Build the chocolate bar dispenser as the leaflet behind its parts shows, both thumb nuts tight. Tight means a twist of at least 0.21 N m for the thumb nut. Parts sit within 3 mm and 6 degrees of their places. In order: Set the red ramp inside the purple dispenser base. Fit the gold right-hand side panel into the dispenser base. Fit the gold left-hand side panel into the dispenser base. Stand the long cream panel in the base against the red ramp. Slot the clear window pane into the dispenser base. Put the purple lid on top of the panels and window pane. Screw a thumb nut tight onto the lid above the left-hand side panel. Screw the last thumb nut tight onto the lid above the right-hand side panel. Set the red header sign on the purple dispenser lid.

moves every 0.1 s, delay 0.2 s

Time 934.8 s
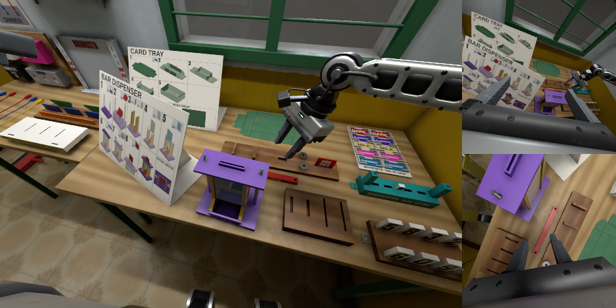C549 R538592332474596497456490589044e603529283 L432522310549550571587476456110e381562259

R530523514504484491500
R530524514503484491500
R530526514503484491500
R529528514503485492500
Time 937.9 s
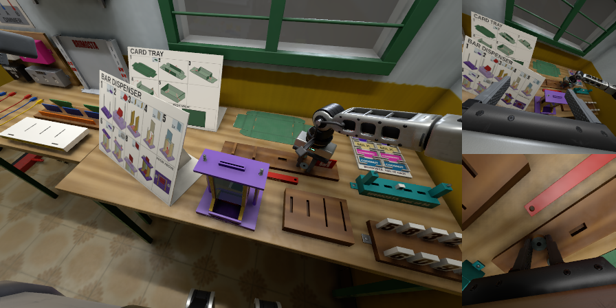C549 R564627344500600500419500559027e596543286 L432522310549550571587476456110e381562259

R475467493500503500500e499479504
R467467491500505500500
R463469489500506500500
R461470488500506500500
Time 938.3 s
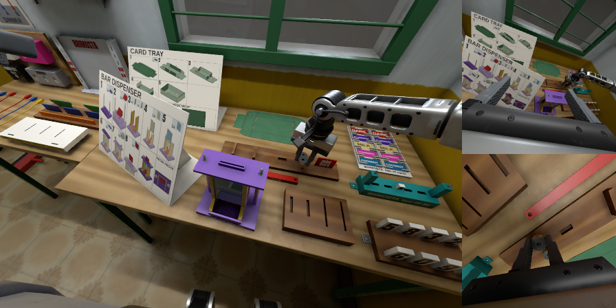C549 R556614342500600500421500562027e597535287 L432522310549550571587476456110e381562259

R460471488499506500500
R459472488499506501500
R458473488500506501500
R458473488500506500500
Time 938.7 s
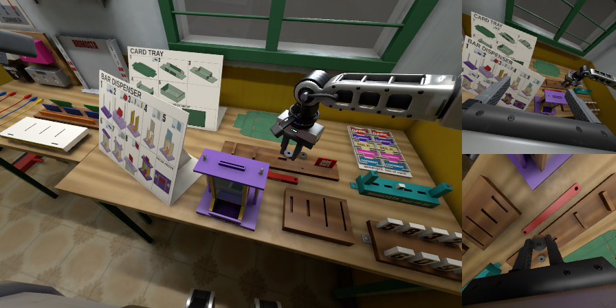C549 R539601337500600500428500569027e591528291 L432522310549550571587476456110e381562259

R458473488500506500500
R458474488500506500500
R458475488500506500500
R457476488500506500500
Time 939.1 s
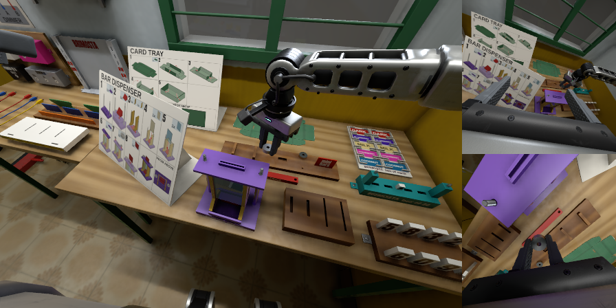C549 R523590332500600500433500575027e583524294 L432522310549550571587476456110e381562259

R457478487500506500500e467485506
R456480487500506500500
R455483487500506501500
R459491488500506501500
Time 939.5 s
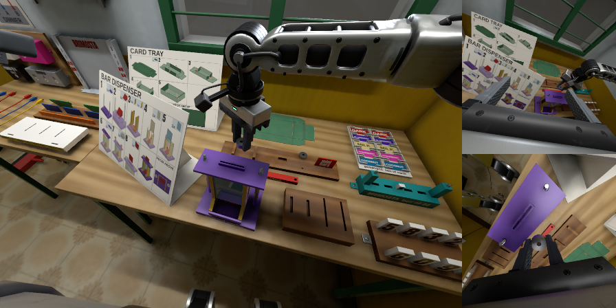C549 R502579326501600500442500581027e565517298 L432522310549550571587476457110e381562259

R465500490500505500500
R478510494500503500500
R489517497
R497512499
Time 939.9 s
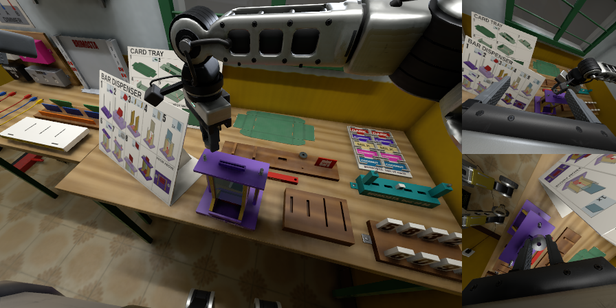C549 R486576321501600500448500585027e554516299 L432522310549550571587476457110e381562259

R500504500
hold
R500500500
hold
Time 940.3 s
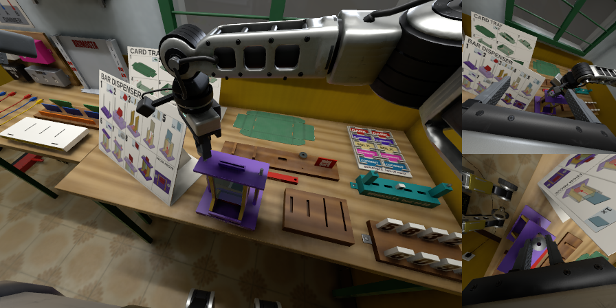C549 R483580320500600500449500586027e552518299 L432522310549550571587476456110e381562259

hold
R500500500
R500502500500500499500
R500503500
R500504500
R500504500501500500500
R500505500
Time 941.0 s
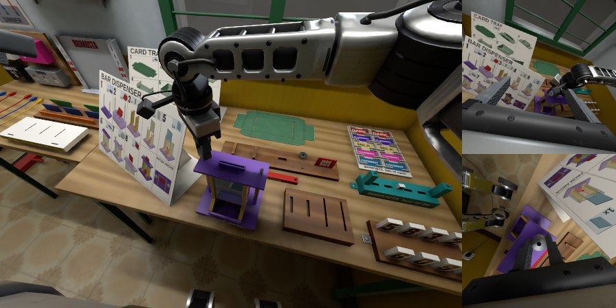C549 R483581320501600500449500586027e551519299 L432522310549550571587476456110e381562259

R500505500
R500504500
R500504500
R500504500
